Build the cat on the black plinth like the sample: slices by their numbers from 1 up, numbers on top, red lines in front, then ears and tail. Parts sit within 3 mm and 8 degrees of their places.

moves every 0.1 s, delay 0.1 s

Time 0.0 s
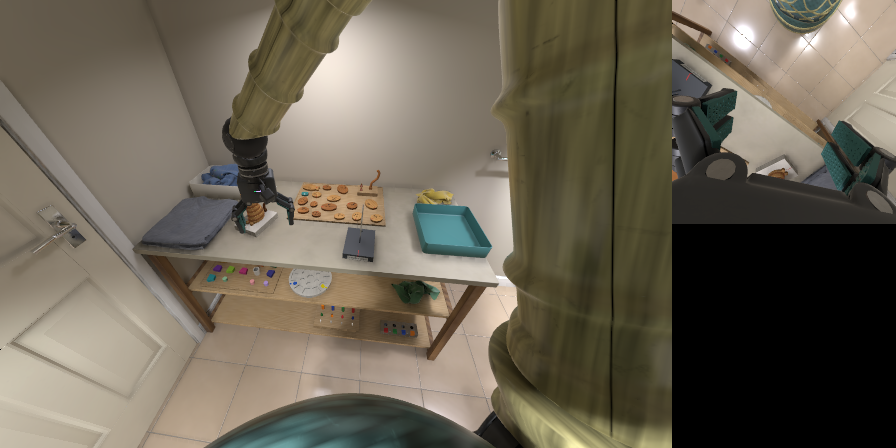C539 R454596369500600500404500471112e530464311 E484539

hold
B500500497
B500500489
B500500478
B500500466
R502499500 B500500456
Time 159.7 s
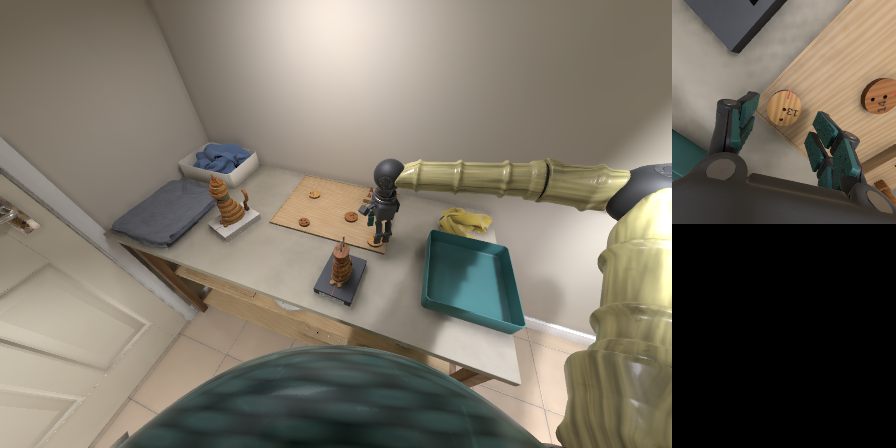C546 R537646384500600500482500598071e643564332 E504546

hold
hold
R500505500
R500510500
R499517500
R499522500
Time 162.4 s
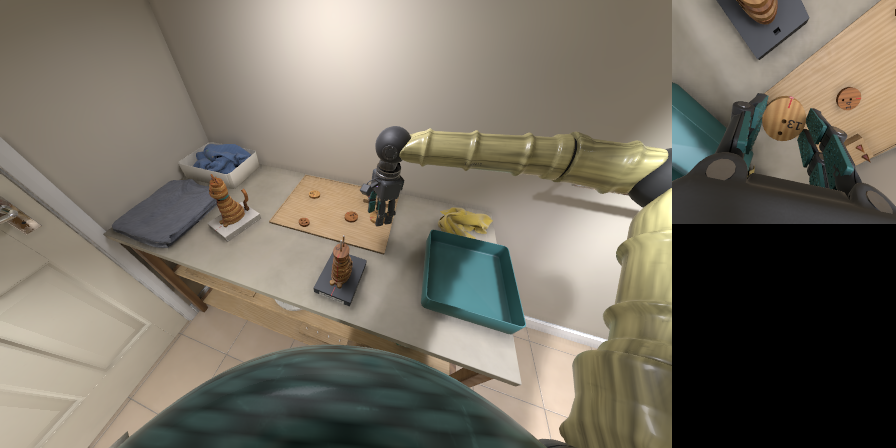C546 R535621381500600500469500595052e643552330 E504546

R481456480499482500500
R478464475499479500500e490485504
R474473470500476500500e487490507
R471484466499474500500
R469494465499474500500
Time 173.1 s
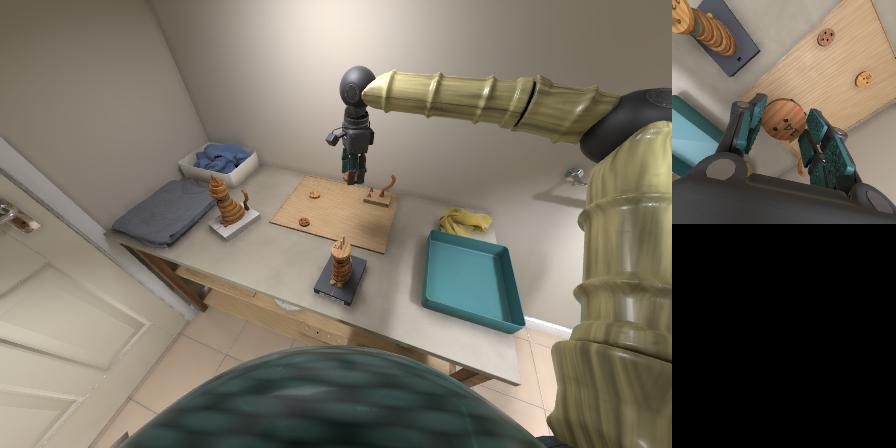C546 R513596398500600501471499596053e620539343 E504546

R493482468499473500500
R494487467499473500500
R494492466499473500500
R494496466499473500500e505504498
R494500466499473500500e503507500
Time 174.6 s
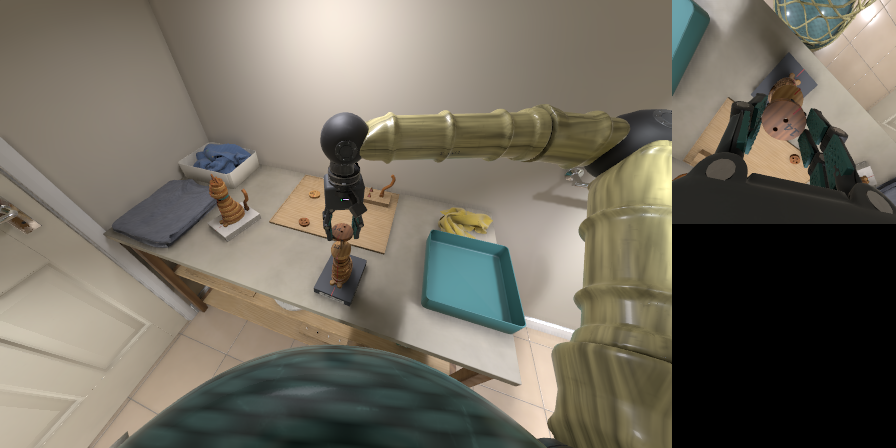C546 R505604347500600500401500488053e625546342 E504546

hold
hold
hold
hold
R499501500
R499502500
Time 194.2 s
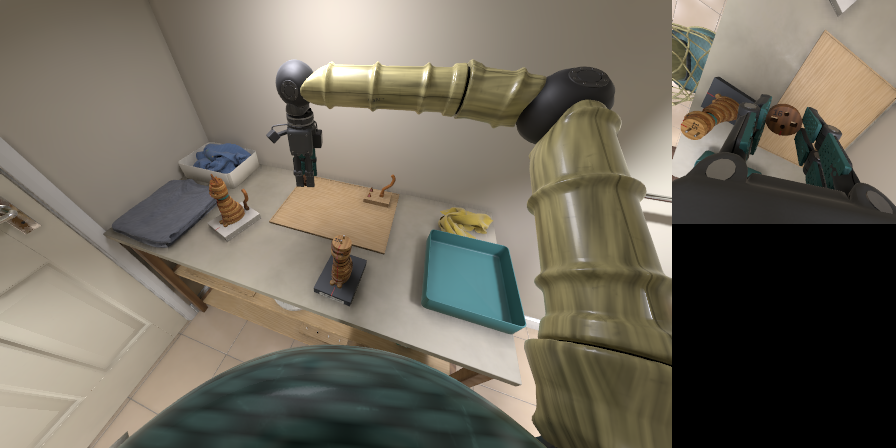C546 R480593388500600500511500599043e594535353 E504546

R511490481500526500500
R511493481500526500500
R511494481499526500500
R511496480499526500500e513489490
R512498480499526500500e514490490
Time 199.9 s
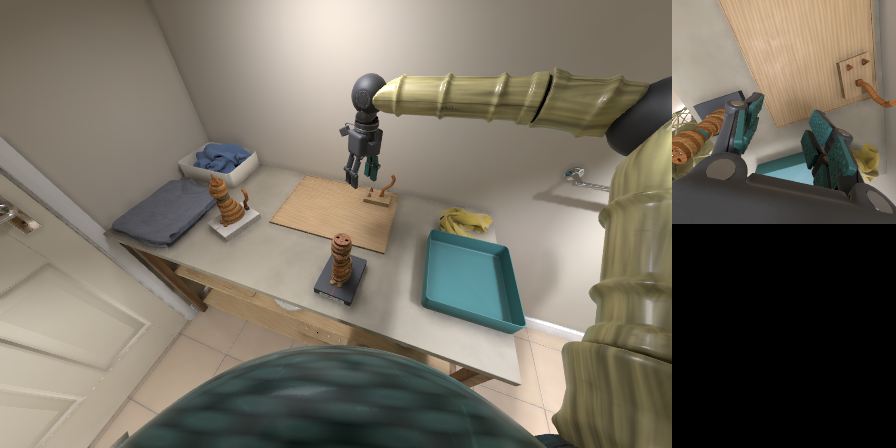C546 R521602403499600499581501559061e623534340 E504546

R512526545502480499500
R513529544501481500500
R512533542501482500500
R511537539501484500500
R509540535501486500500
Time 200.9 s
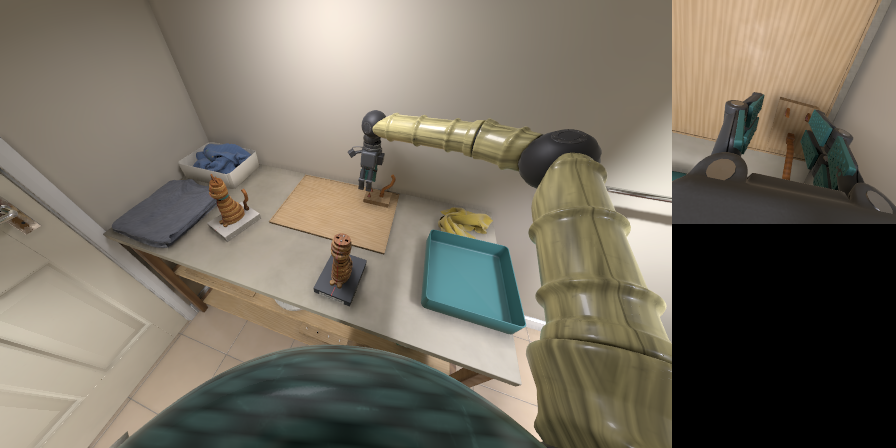C546 R532638443500600499534501594061e609560353 E504546

R500507502
R500503500501500500500
hold
hold
R499499500500500500475
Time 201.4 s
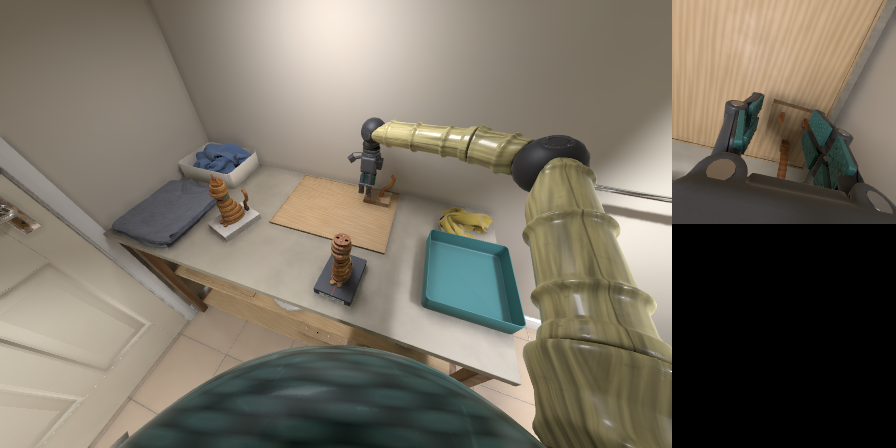C546 R532643444500600500532500595061e608562354 E504546

hold
hold
R500500500
hold
R500503500
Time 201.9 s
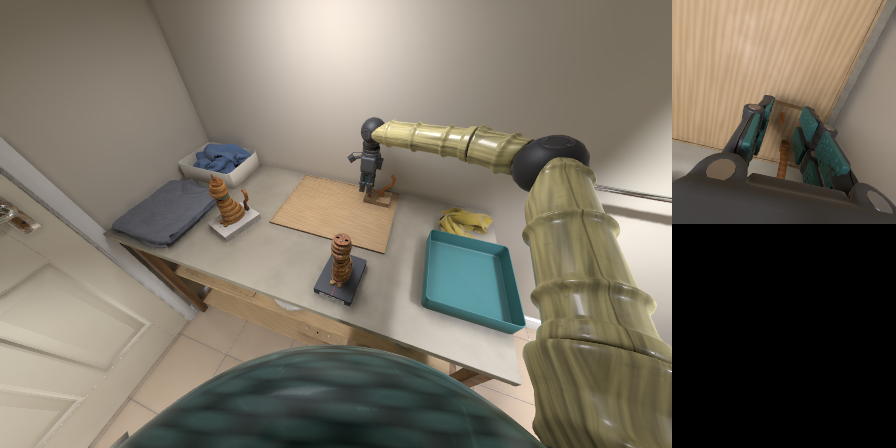C546 R532643444500600500532500595036e608562354 E504546

R500508500500499500500
R500514500
R500519500
R499517500
R499511500
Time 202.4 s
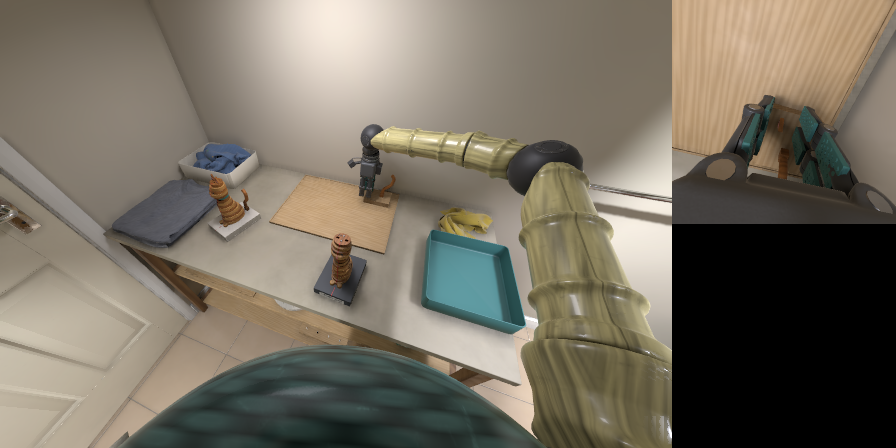C546 R532649444500600500532500595036e608565354 E504546

R500505500
hold
hold
hold
R500500500500500500464
hold
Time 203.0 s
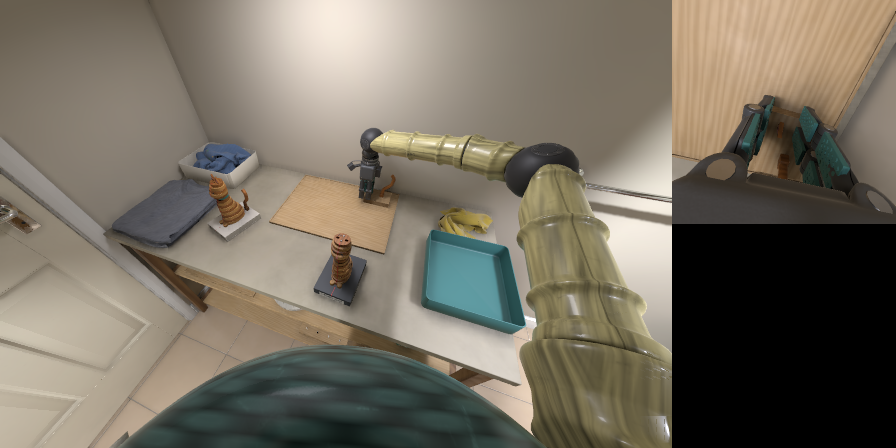C546 R532652444500600500532500595036e607566355 E504546

hold
hold
hold
hold
hold
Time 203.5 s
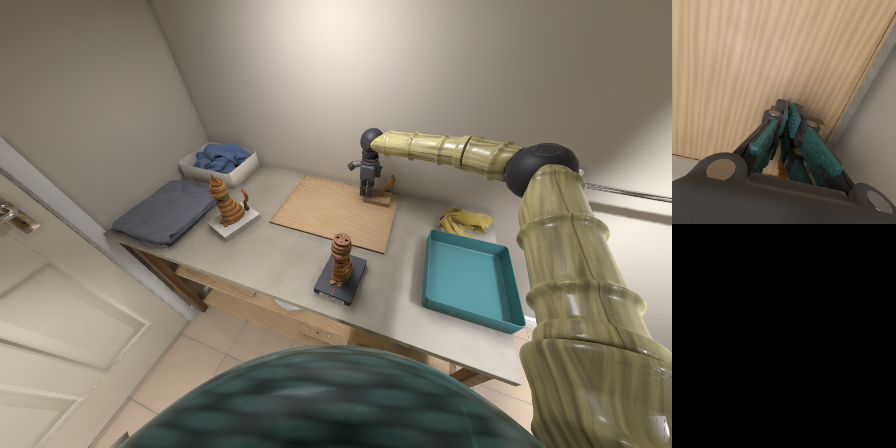C546 R532652444500600500532500595005e607566355 E504546

hold
R499495500e502502499
R499489500e502499499
R500480500
R500471499
R498462495
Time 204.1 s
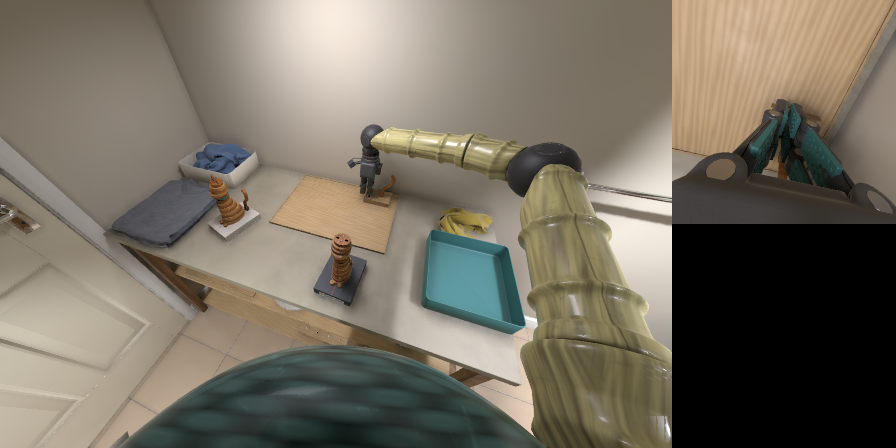C546 R532647444500600500532500595005e608565354 E504546

R497457491
R494456483
R492458475500501500500
R490461468
R489464464499501500500
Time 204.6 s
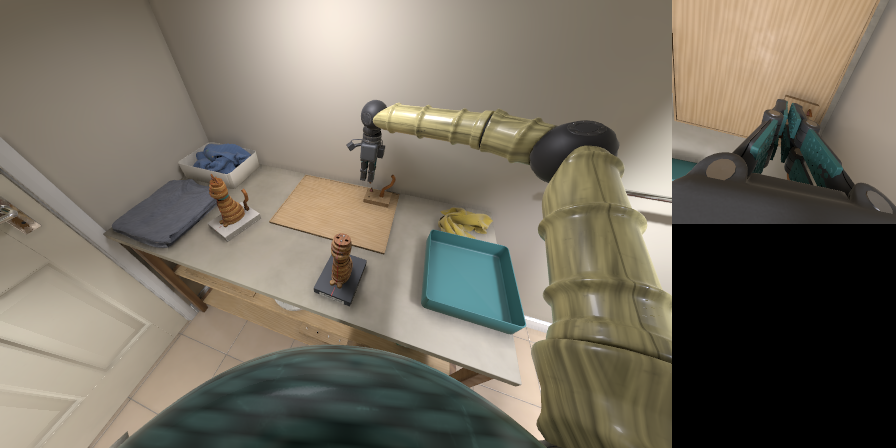C546 R530625437500600501532499595005e613552350 E504546

R488468461
R487472458499501500500
R487476456499502500500
R486478455e512488489
R485481454498501500500
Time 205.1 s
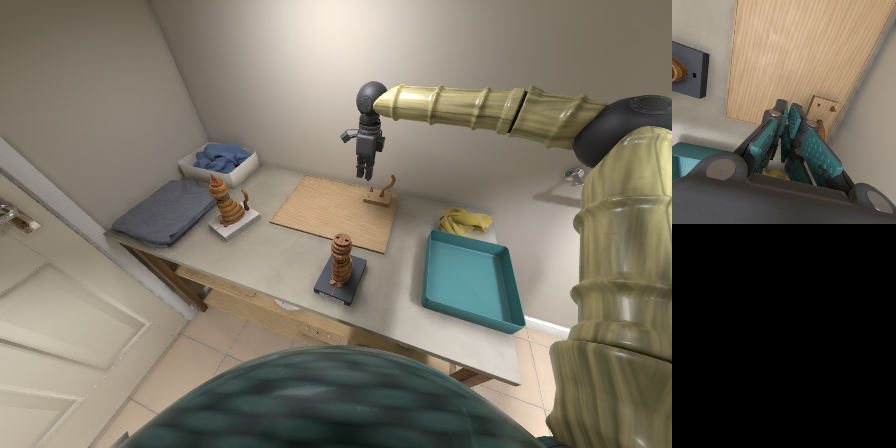C546 R524608416500600501534499594005e620541343 E504546

R486484453499502500500
R485486452
R485489451499501501500
R485492451
R485495451498501500500e503493495
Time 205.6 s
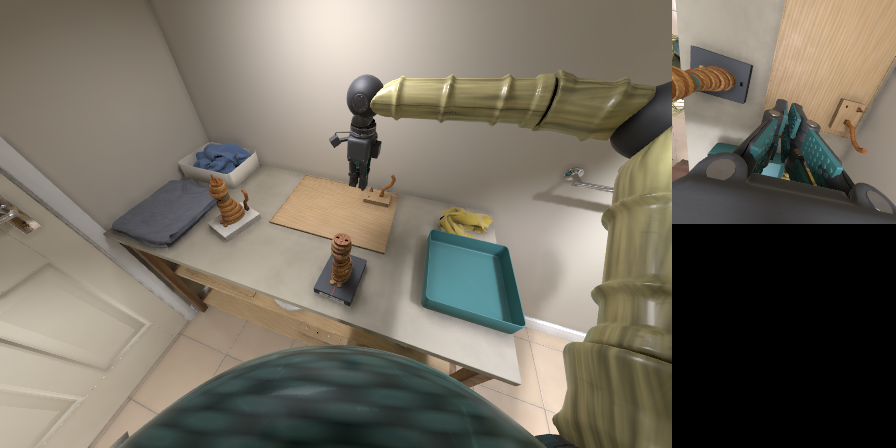C546 R517600390500600501537499593005e625533338 E504546

R484497451e500493497
R484501450499501500500e499493498
R485505451e498494499
R485508453e496496501
R487510460
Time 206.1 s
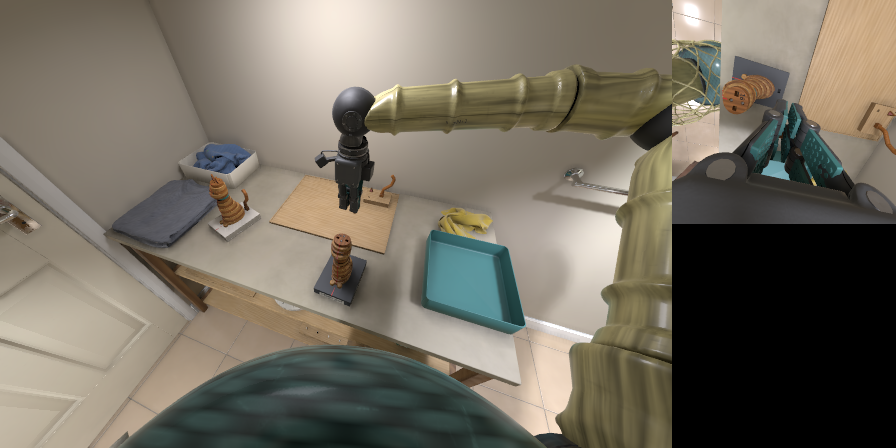C546 R509599363500600501538499592005e626529336 E504546

R489510468
R493508478
R496506487
R498503494
hold
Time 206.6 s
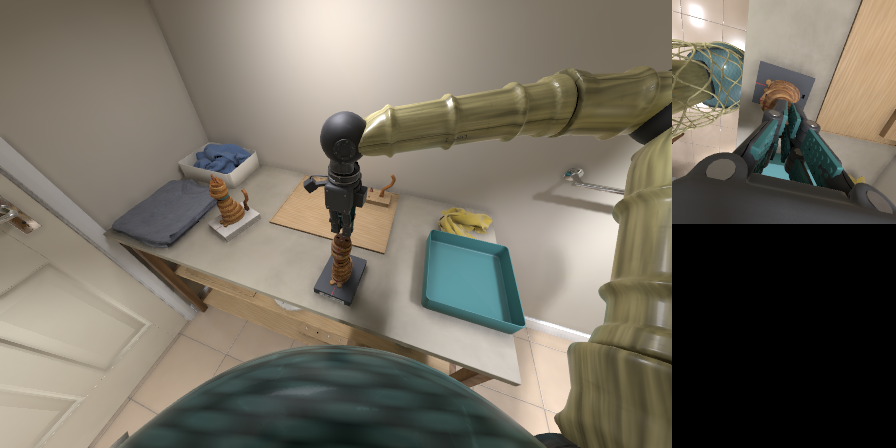C546 R505603348500600500538500593005e623527337 E504546

R499500500
hold
hold
R499502500
R499504500
R500505500
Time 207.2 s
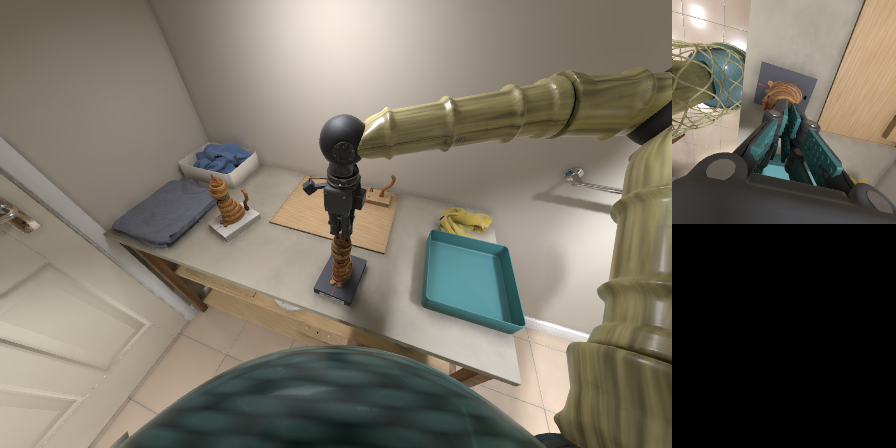C546 R504604347500600500538500593005e623528337 E504546

R500505500
R500505499
R500505499
R499507500
R500506500
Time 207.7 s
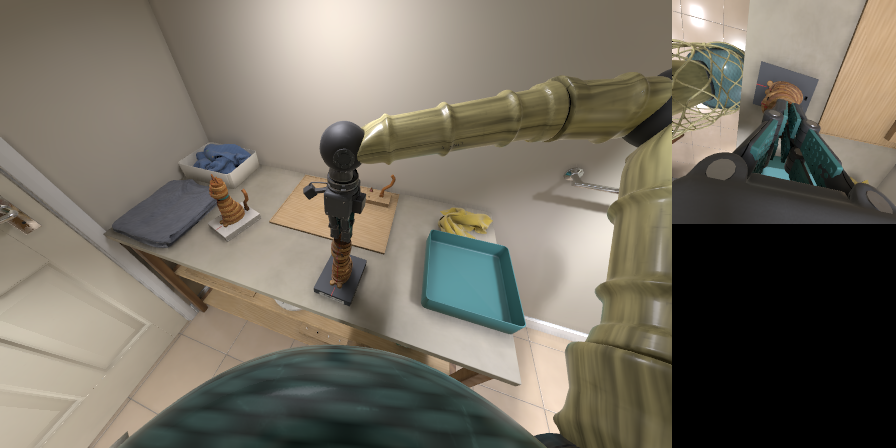C546 R504607347500600500538500593005e623529338 E504546

R500503500
hold
hold
R500500500
hold
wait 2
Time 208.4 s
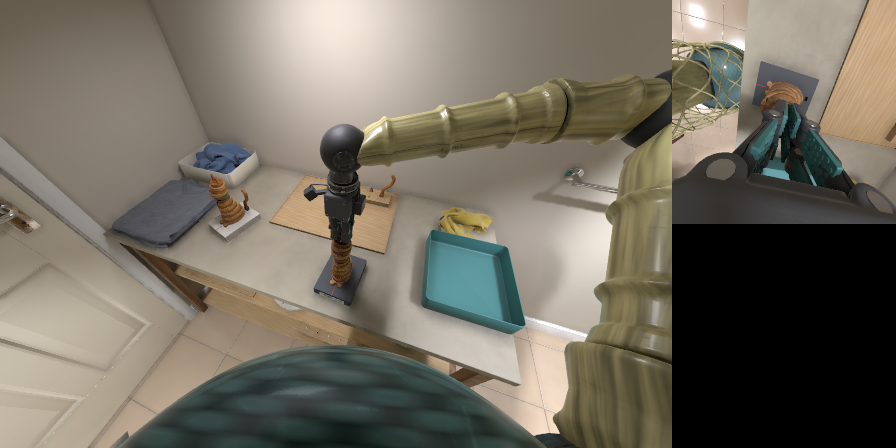C546 R504608347500600500538500593005e623529338 E504546

R499500500500500500530
hold
hold
hold
R500498500
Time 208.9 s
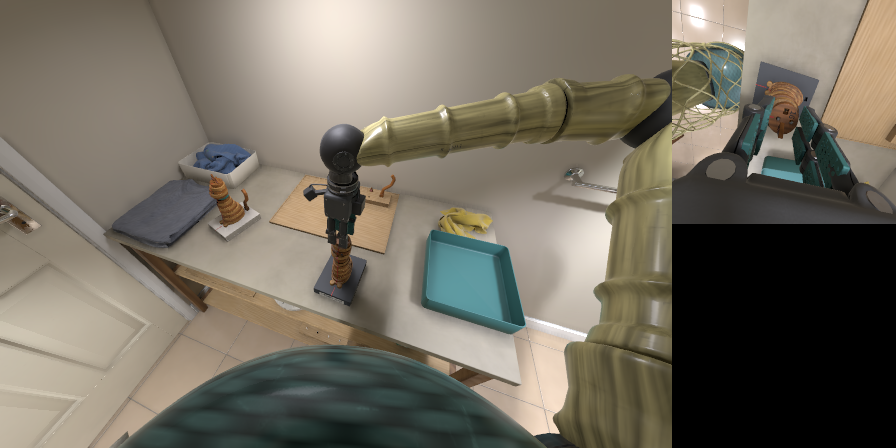C546 R504608347500600500538500593036e622529338 E504546

R500495500
R500488500
R500478500
R501471504
R504469516
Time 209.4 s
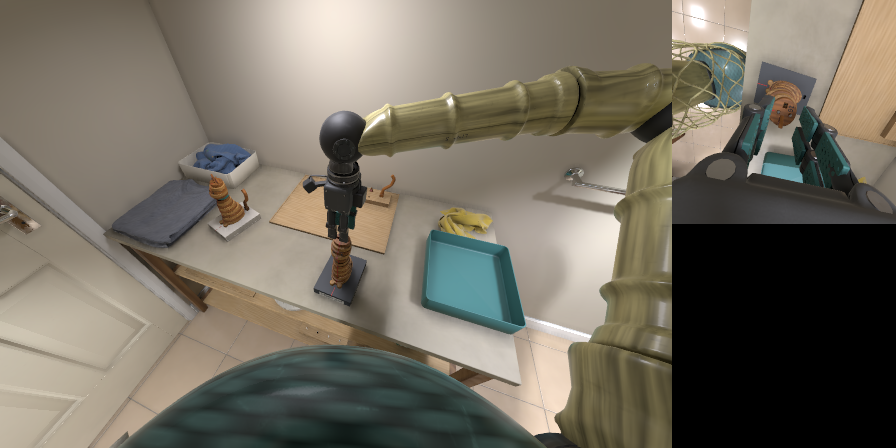C546 R505601348500600500538500593036e623526336 E504546

R509472530e505498495
R513482542
R515492548500499500500
R515498549
R514502549500499499500
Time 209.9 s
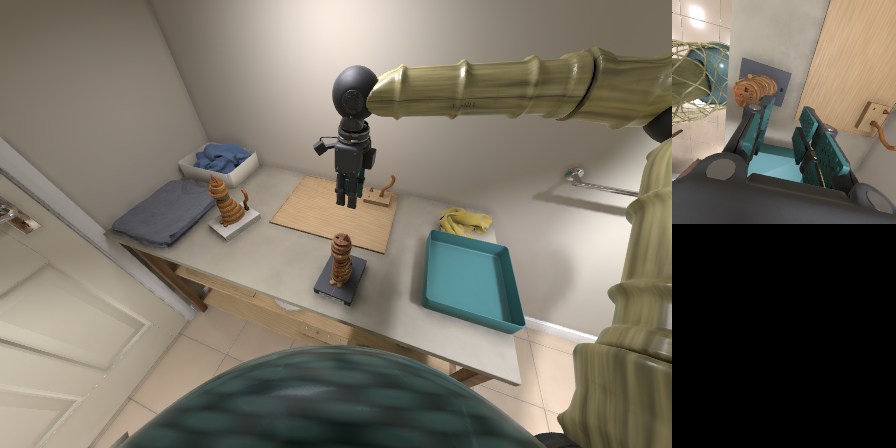C546 R510591367499600500537501593036e626525334 E504546

R514506550501499499500
R514509550501499500500e498515508
R515512549501498500500
R515514548
R514516547
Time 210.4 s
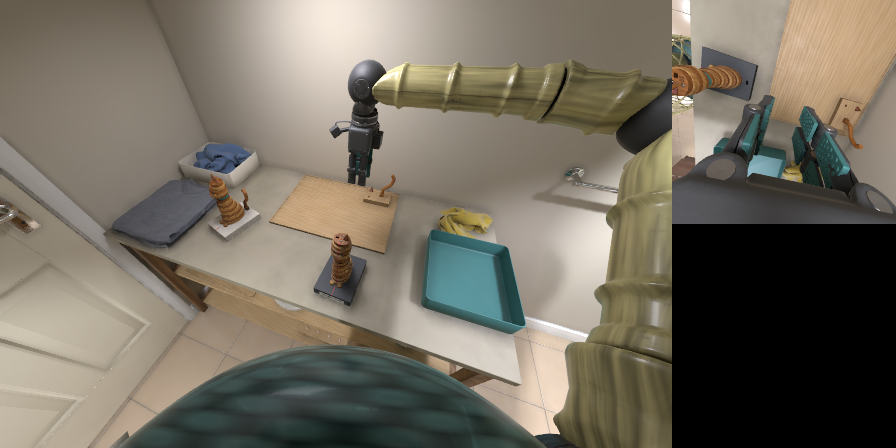C546 R518594394500600499535501594036e625532337 E504546

R513518547501499500500
R514520547
R514523546501499499500
R513525544501499499500e488521514
R512527543e489523513
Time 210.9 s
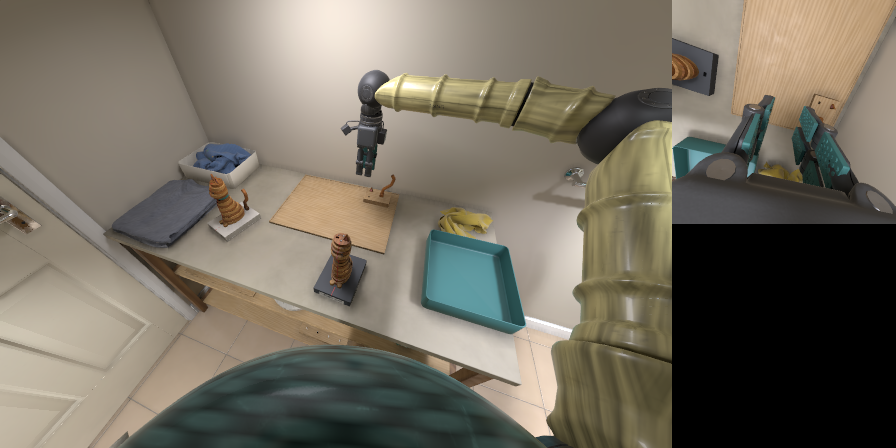C546 R526605420500600499533501594036e619539343 E504546

R512530541501499500500e486519513
R512533539e486520512
R510535537
R510538535
R509540531
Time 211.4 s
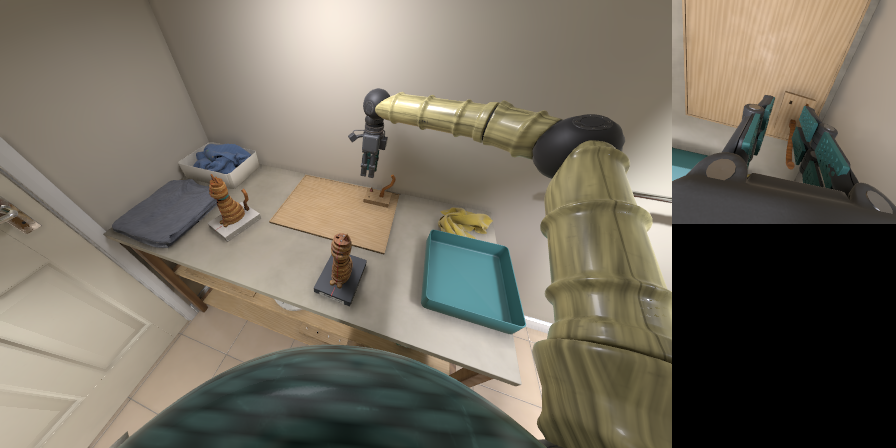C546 R532622441500600499532501595036e611551351 E504546

R508540526
R505536520
R503530514
R501521508
R500513504
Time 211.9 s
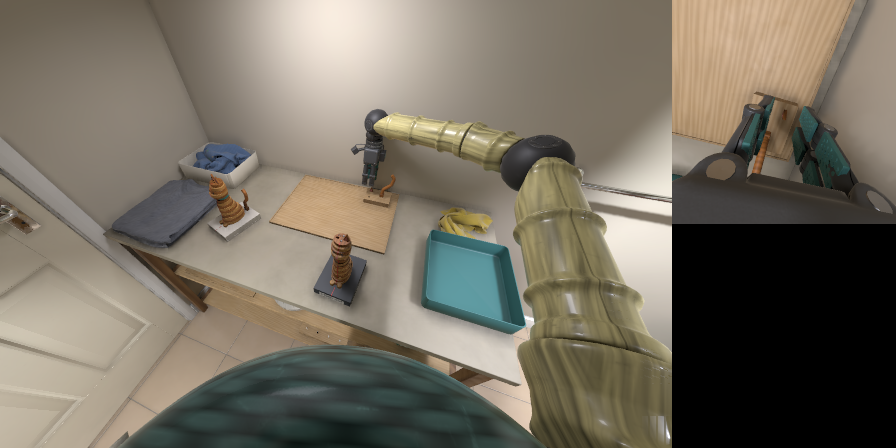C546 R535641453500600499532501595036e604563356 E504546

hold
hold
hold
R500500500501501500500
R500500501501503500500
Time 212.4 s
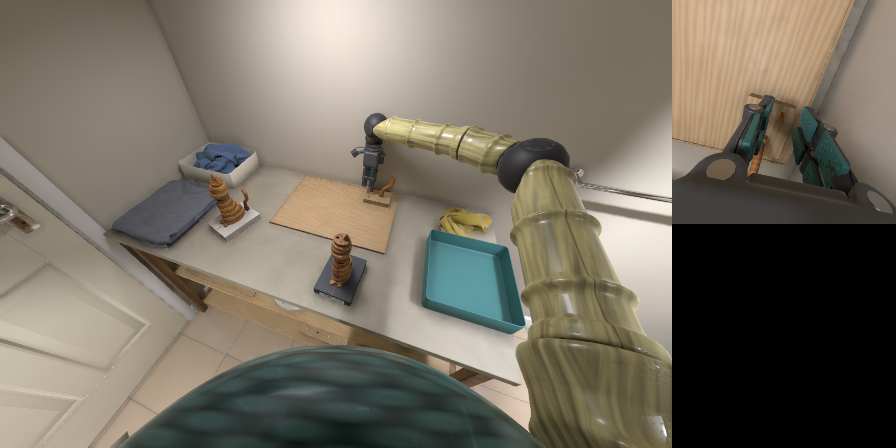C546 R535643454500600500533500595036e603564356 E504546

R500499500500507500500
R500499500500512500500
R500499501500515500500
R501499501500517500500
R500499500500516500500
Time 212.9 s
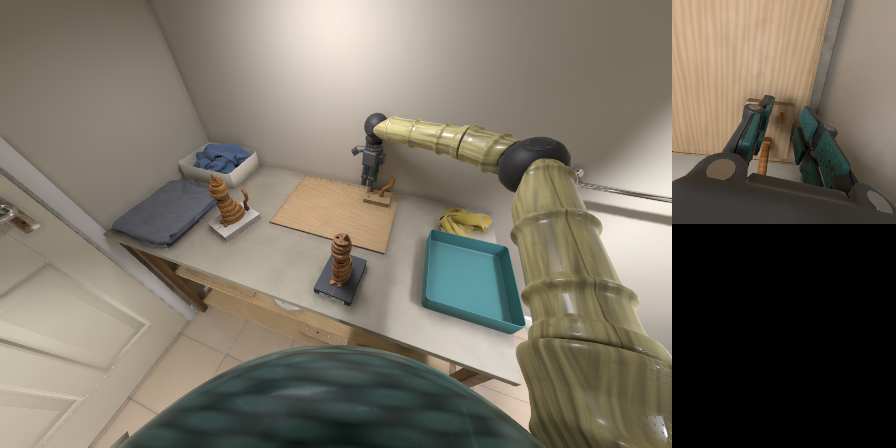C546 R536642454500600500550500586036e603564356 E504546

R500500500500513500500
R500500500500509500500
R500500501500505500500
hold
hold
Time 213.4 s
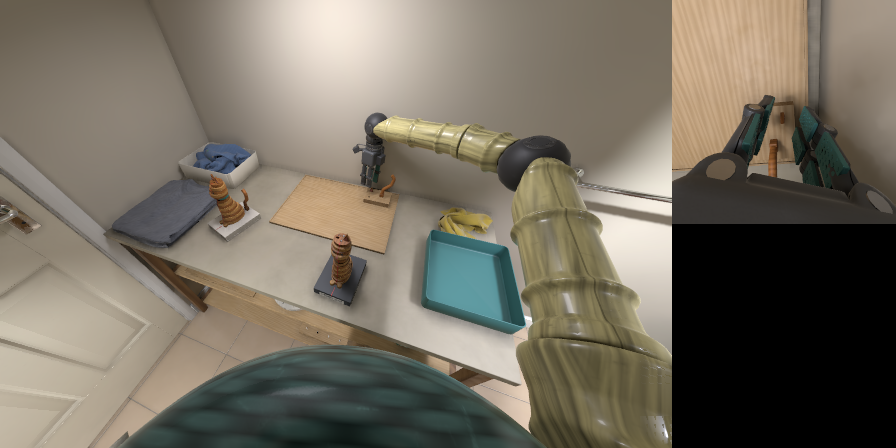C546 R536643455500600500565500576036e602563356 E504546

hold
R500500499500499500500
R500500499500496500500
R499499499500492500500
R499499499500489500500
R499499499500485500500
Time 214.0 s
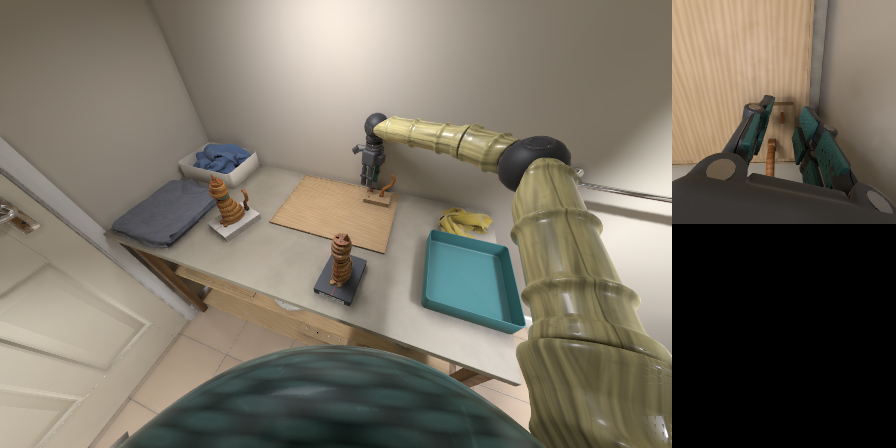C546 R536642454500600500559500581036e603563356 E504546

R499499499500483500500
R500500499500484500500
R500500499500487500500
R499500499500491500500
R499500499500495499500
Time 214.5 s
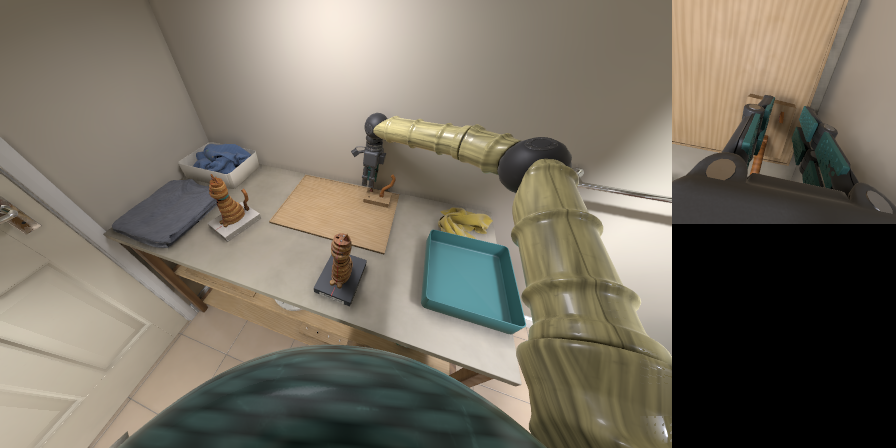C546 R536642454500600500535500594036e603564356 E504546

R499501499500497499500
R500500500500499500500
R500500500
hold
hold
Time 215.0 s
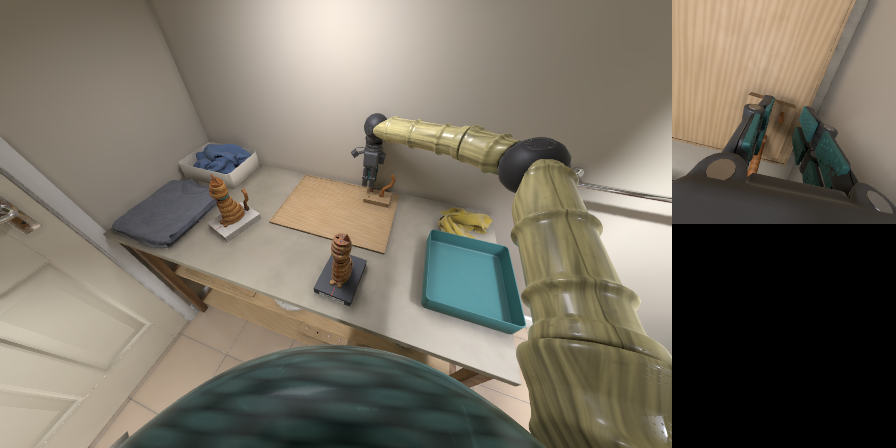C546 R535643454500600500531500595036e603564356 E504546

R500503500
R500508500
R500515500
R499519500
R499517500
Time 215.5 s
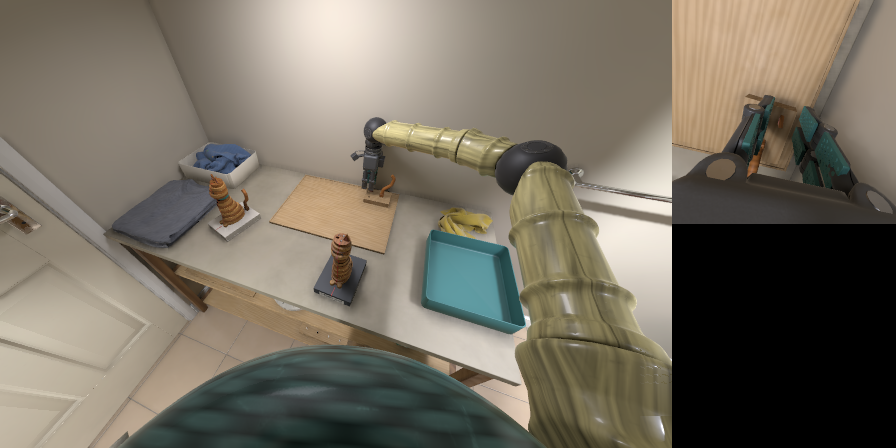C546 R536647454500600500531500595036e603566356 E504546

R500511500
hold
R500501500
hold
hold
R500500499500501500464
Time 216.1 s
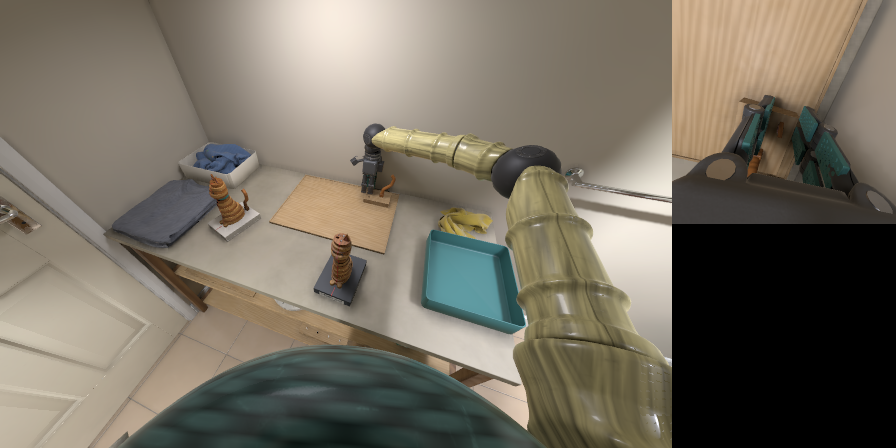C546 R536652454500600500531500595036e602569357 E504546

hold
R500499500500500500500
hold
hold
hold
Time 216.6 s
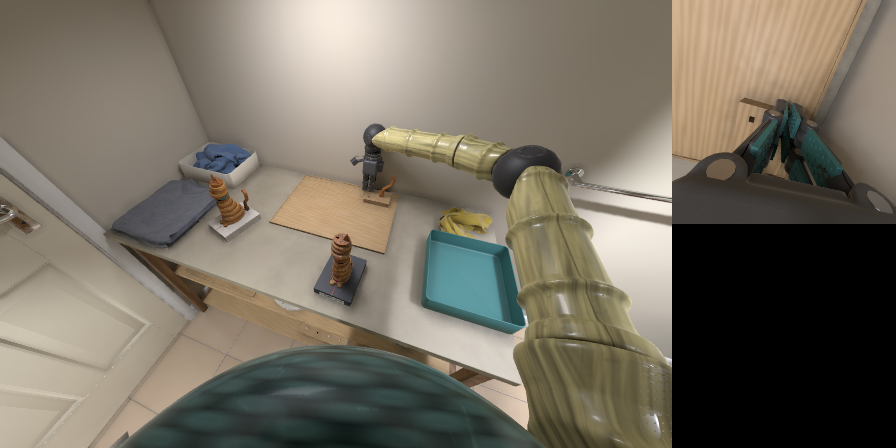C546 R536652454500600500532500595005e602569357 E504546

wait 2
R499495500
R499488500
R500477500
R499468499
R497460494
R495456487e509478494
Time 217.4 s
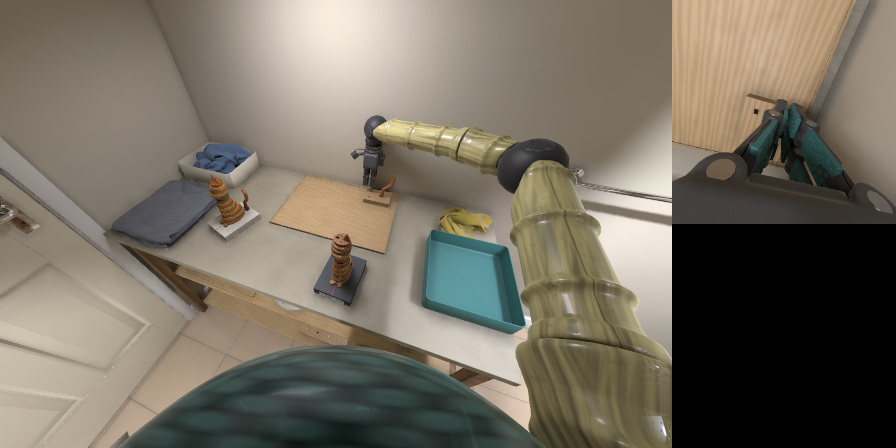C546 R535643454500600500532500595005e603564356 E504546

R492454478e514477491
R489457470
R487462464499501500500
R485466460
R484470457499501500500
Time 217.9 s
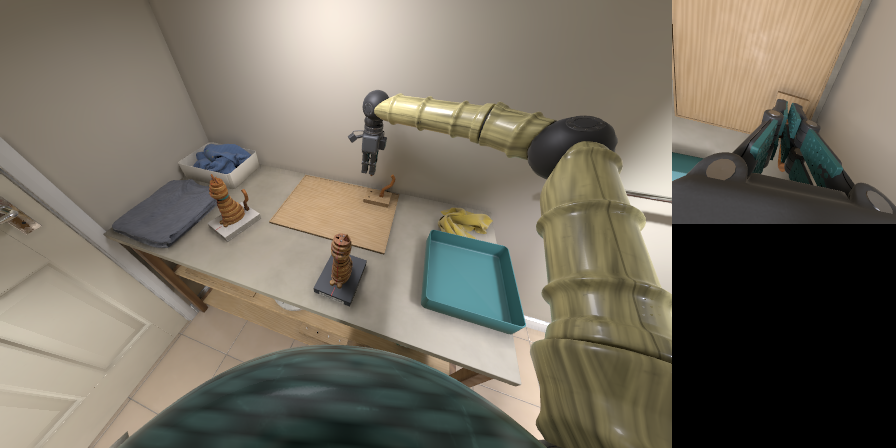C546 R531620441500600501532499595005e611551351 E504546

R483474455499502500500
R483477453
R482479452498501500500
R481482451498502500500e510488490
R481485451
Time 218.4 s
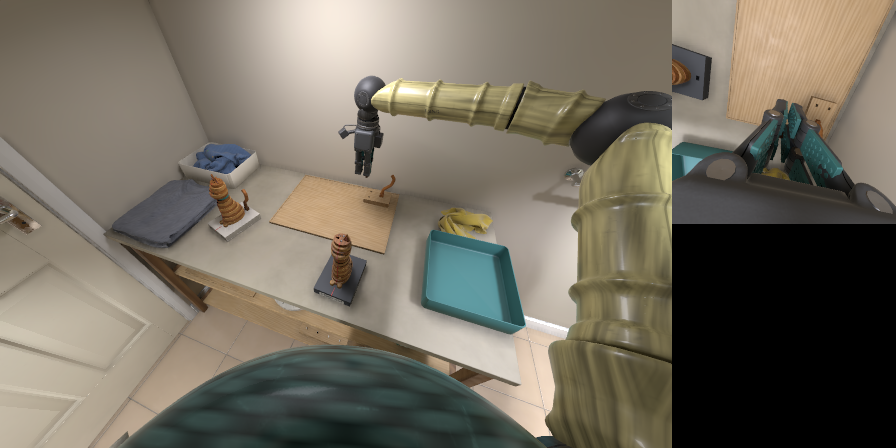C546 R522606416500600501535499594005e619539344 E504546

R481488450499501500500
R481489449499501501500
R480492449499501501500
R480495449499501500500e501491496
R480499449e499493498
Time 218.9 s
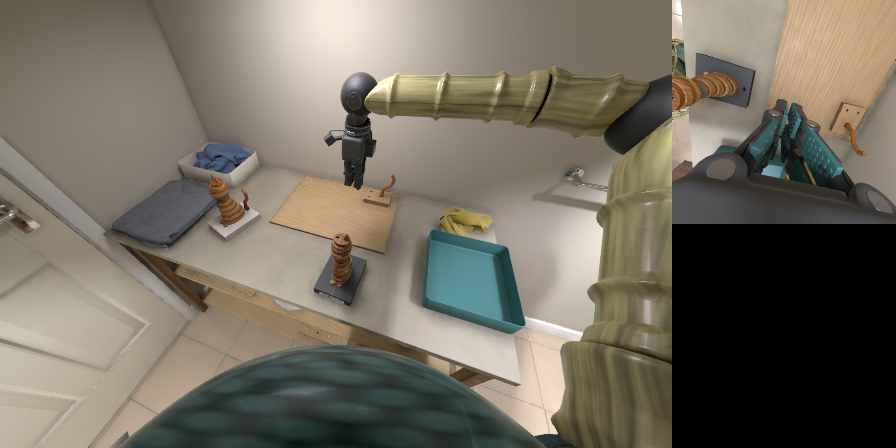C546 R513599389500600501537499593005e622532339 E504546

R480501448e497493499
R481505448
R481508450499501500500
R483510458
R486510465
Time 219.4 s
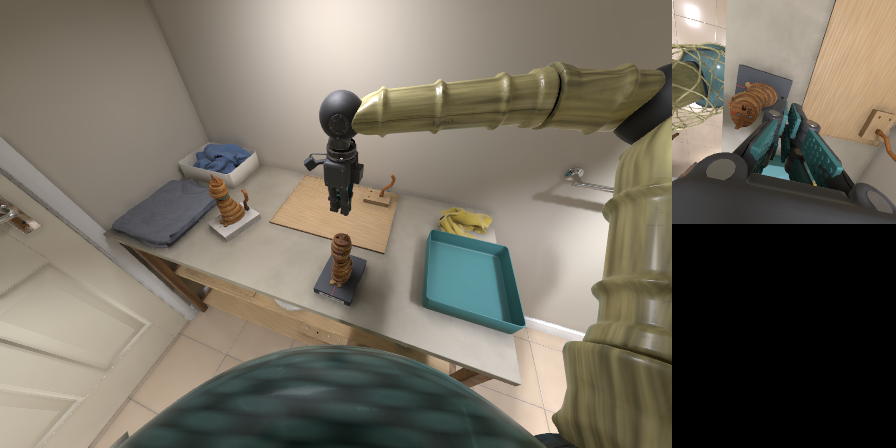C546 R503600361501600501538499592005e620527339 E504546

R491509476
R495506485
R497503493499500501500
Re501505502
hold
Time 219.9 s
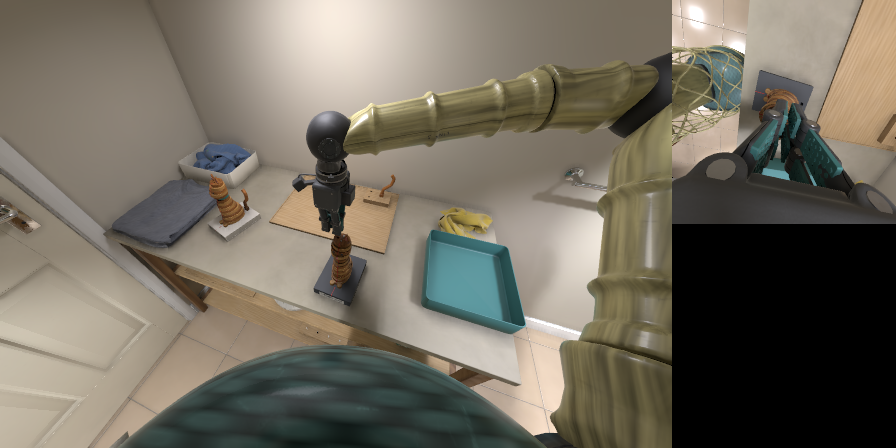C546 R499604350500600500538500592005e617526340 E504546

hold
R500500500
R500502500
R500503500
R500504500
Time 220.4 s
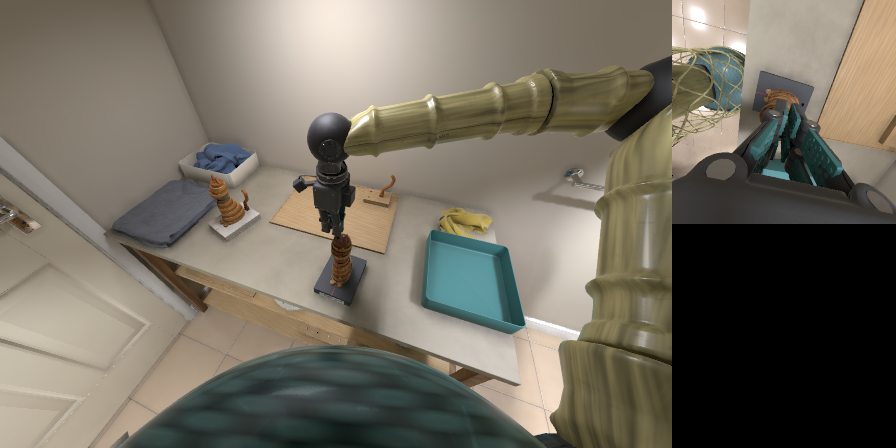C546 R499605350500600500538500592005e617528340 E504546

R500505500
R500506500
R500506500
R500506500
R500505500
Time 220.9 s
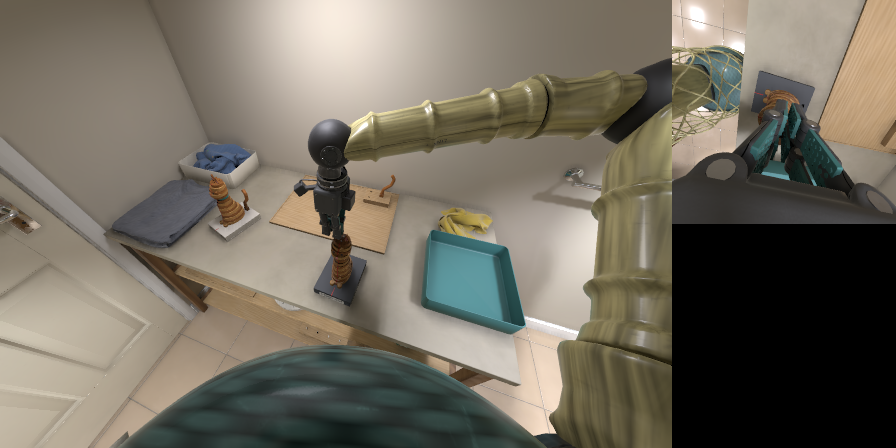C546 R499607350500600500538500592005e617529341 E504546

R499503500
hold
hold
hold
R500501500500500500530
hold
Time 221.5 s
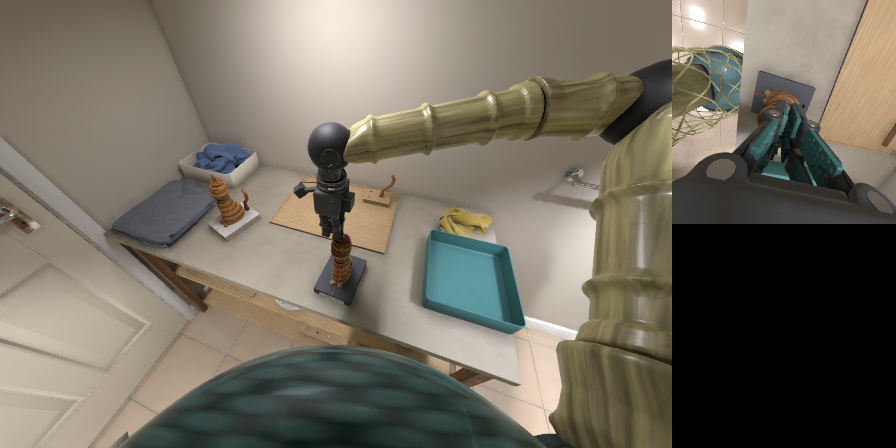C546 R499608350500600500538500592005e617529341 E504546

hold
hold
hold
hold
R500497500
R500492500
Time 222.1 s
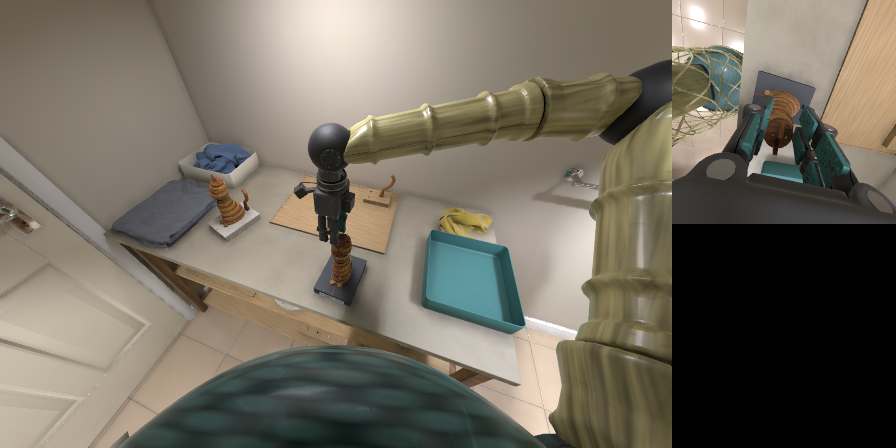C546 R499609350500600500538500592036e617529341 E504546

R500483500
R500474500
R506472509
R516477524500499500500e515500491
R525485537e520508491
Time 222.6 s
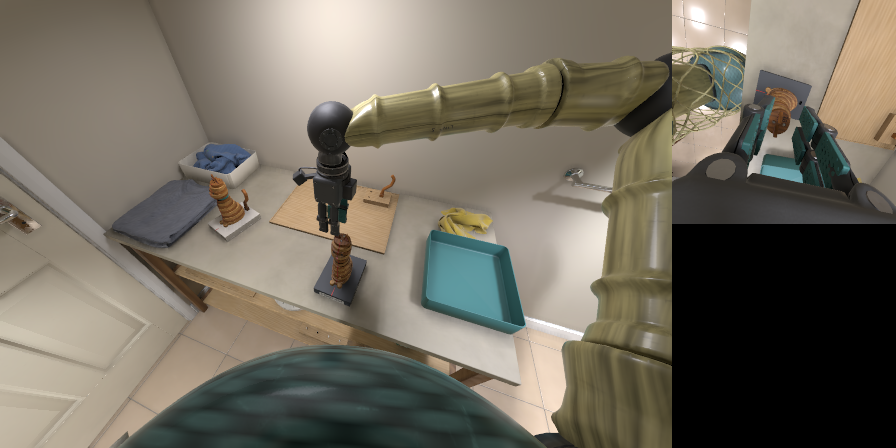C546 R500599351500600500538500592036e619525338 E504546

R530493543500499500500e520509491
R530497543e518511493
R530500543500499499500
R530503544500498499500
R531505545
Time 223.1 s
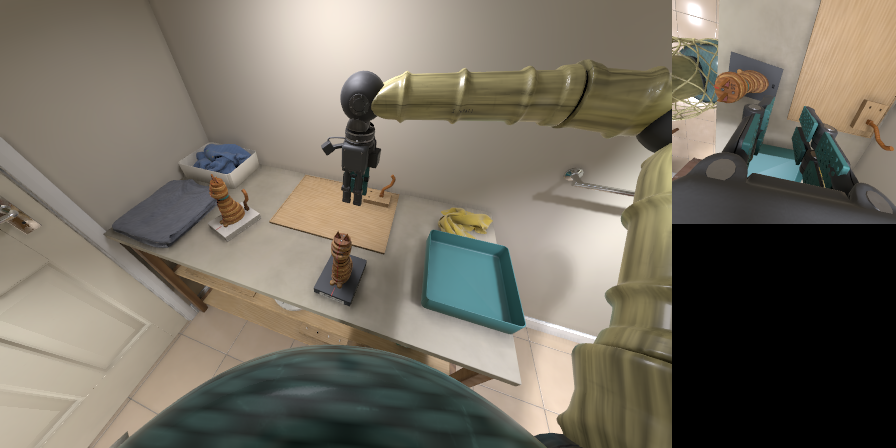C546 R515594374500600499536501593036e629530334 E504546

R530506544501499500500
R530507544
R530508544501499499500e505512501
R530510544e503514503
R529512544501499500500
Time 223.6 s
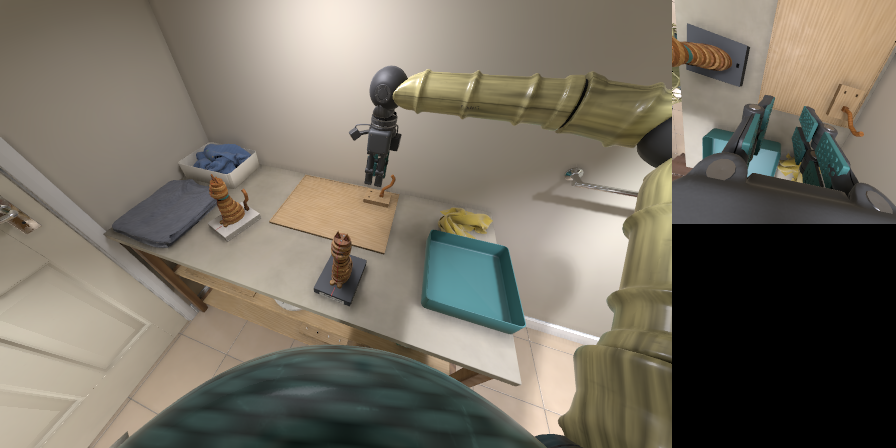C546 R532597398500600499534501594036e633536333 E504546

R529513543
R529515542501499499500
R528518542501499499500
R527520542
R526523540501499500500
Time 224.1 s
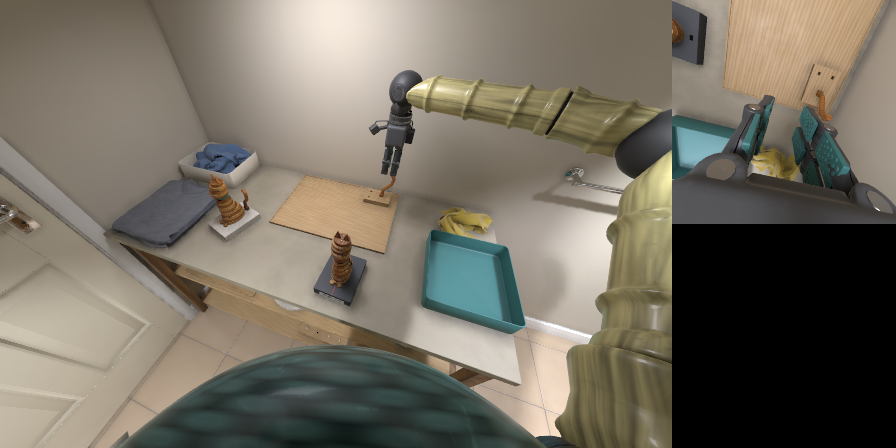C546 R548605422500600499533501594036e632543336 E504546

R523525535
R518525528
R512521520
R507515511502499499500e498512505
R503508505e500507502
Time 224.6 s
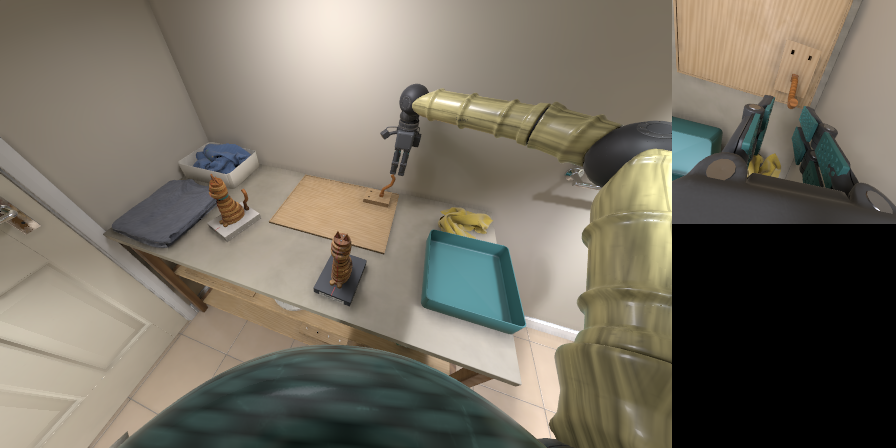C546 R559618439499600499532502595036e628550341 E504546

R500503502
hold
hold
hold
R500503499
